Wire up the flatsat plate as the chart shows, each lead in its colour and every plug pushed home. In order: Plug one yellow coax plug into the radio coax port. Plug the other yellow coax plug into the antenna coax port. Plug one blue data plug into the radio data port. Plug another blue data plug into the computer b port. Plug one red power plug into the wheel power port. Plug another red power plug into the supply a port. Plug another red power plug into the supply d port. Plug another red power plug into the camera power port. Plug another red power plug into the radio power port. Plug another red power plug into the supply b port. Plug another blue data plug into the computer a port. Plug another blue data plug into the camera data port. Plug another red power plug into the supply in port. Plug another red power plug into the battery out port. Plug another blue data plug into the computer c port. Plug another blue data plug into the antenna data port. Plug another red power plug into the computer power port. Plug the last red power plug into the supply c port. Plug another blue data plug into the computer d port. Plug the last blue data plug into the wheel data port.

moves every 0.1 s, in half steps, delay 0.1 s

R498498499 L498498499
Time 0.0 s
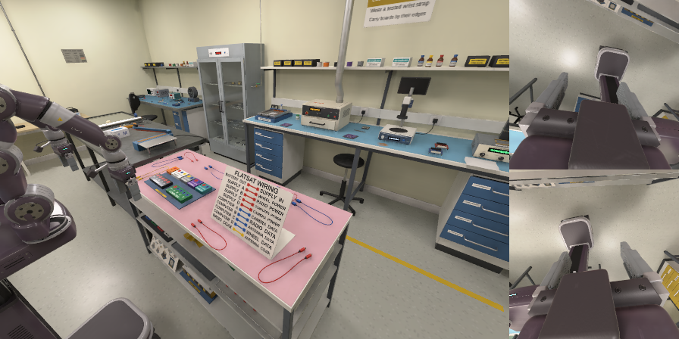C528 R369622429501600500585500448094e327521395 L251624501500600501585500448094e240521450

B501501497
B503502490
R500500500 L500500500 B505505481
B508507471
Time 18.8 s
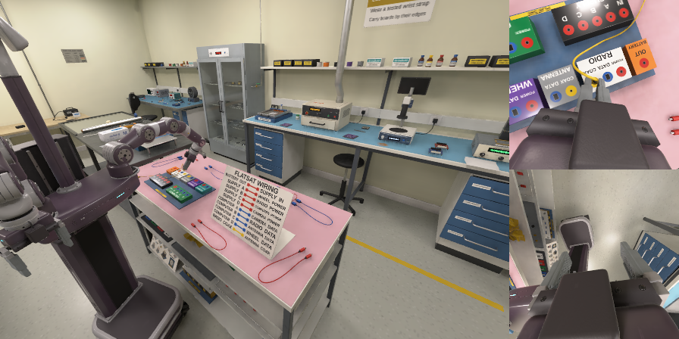C528 R350622352500600499465499406094e308522387 L368675587445582483470500595011e372586550

L499514498
L498510497
L498510497
L499510498
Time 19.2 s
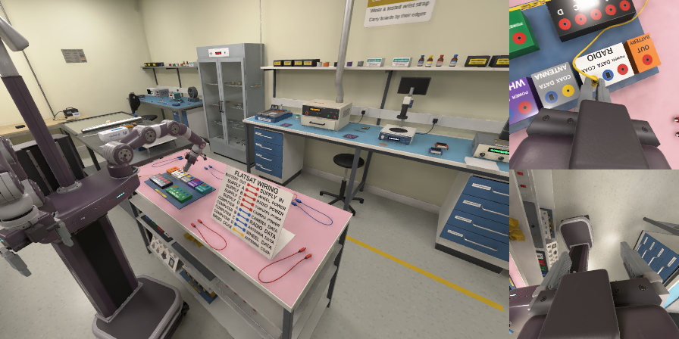C528 R350622352500600499465499406094e308522387 L368679588445582483470500596011e372589551

L500508500
hold
hold
hold
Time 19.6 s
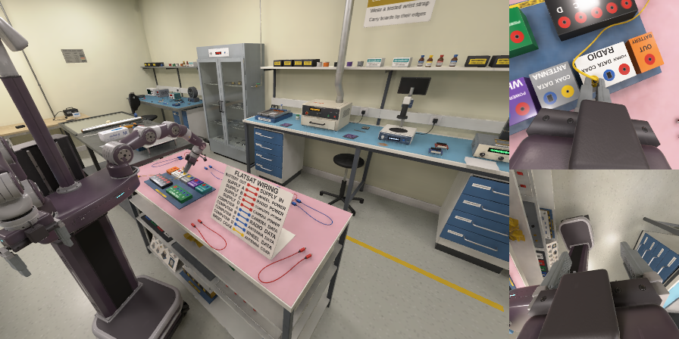C528 R350622352500600499465499406094e308522387 L367680588444581483470500595011e373591551

L499508498
L499516498
L499520498
L499522498
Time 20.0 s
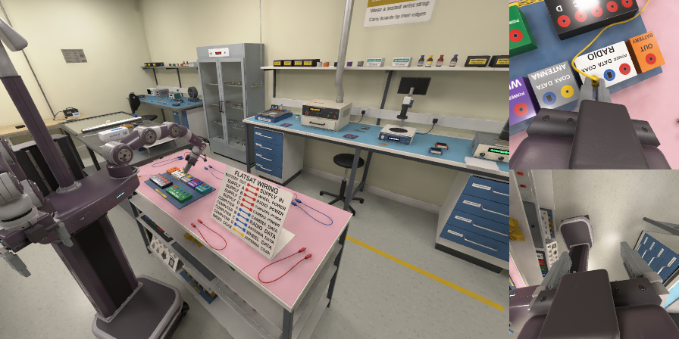C528 R350622352500600499465500406094e308522387 L367681588444581483470500596011e373592551

hold
hold
hold
L499508498
L499502498499500496515
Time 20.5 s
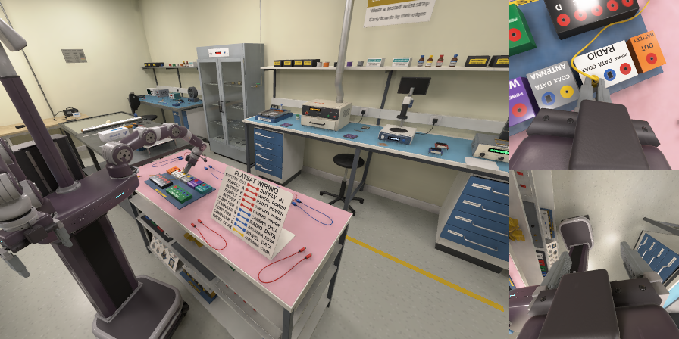C528 R350623352500600500465500406094e308522387 L367682588444581483470499596011e373594551

L499500498499500498513
hold
hold
L499500498501500497500
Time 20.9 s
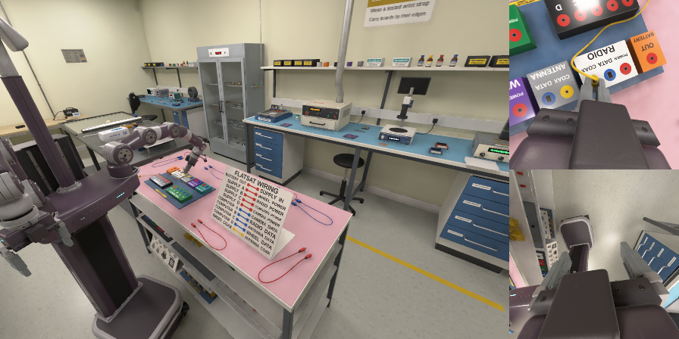C528 R350622352500600499465499406094e308522387 L367682588444581483471500596011e373593551

hold
L500496500
L506488501
L513476501
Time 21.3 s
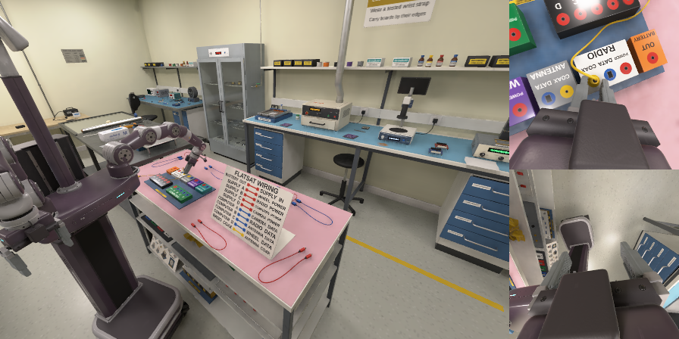C528 R350622352500600499465499406094e308522387 L367682588445582483471500596024e372592551

L525458505
L534446509
L541440511
L538438511501498502500
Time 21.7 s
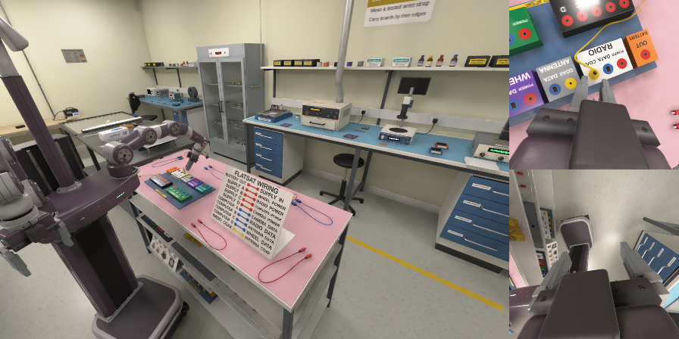C528 R350622352500600499465499406094e308522387 L373674589445582483471500596024e374589550

L527440511503492505500
L507444510508482509527
L468456506521464517500
L433468503532448527500
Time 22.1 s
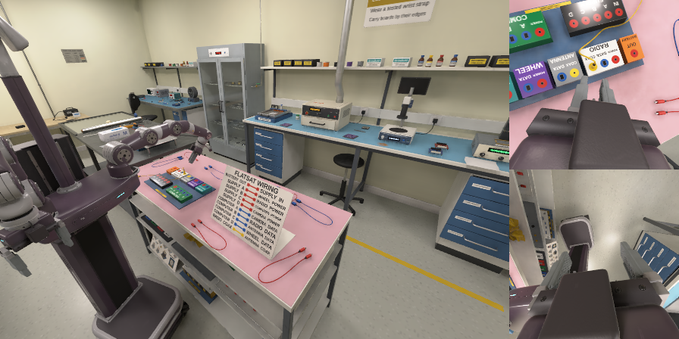C528 R350622352500600499465499406094e308522387 L378662592444581482465496594026e376589549

L408476503540438531500
L398480502546434534500
L396486501551434534500
L397492500552436535500
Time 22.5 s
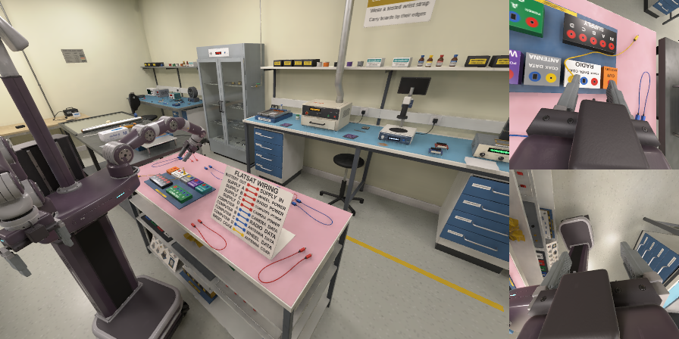C528 R350622352500600499465499406094e308522387 L361657593437574478434463565051e370583552

L397494500554436534500
L397496500556438535500
L396496501556440535500
L397496503558440534500
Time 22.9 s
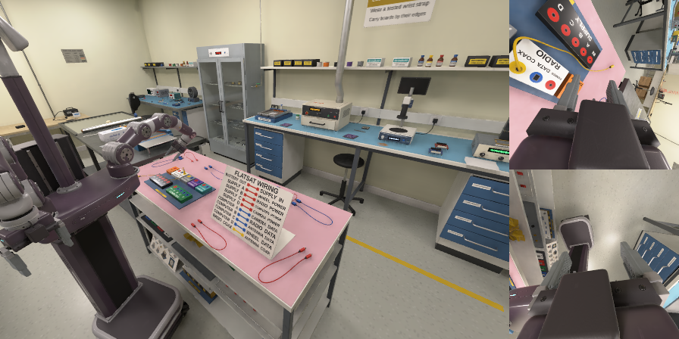C528 R350622352500600499465499406094e308522387 L340656594431568474428431509051e360579555

L398496502561440534500
L398498502564440535500
L400502501564442535500
L403506502564444535500
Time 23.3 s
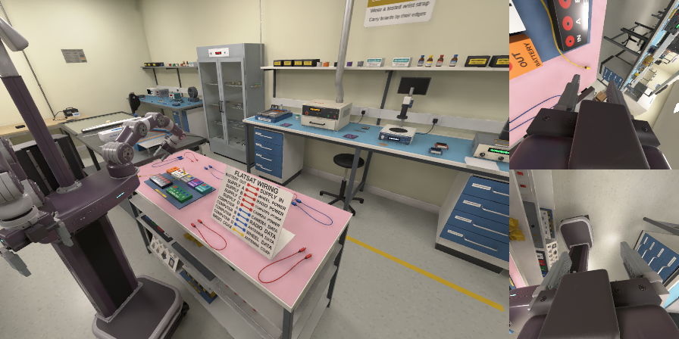C528 R350622352500600499465499406094e308522387 L318655595428563471456426449051e349579557

L408522503562446533500
L413538502562448533500
L420552502564450535500
L426562501562454533500
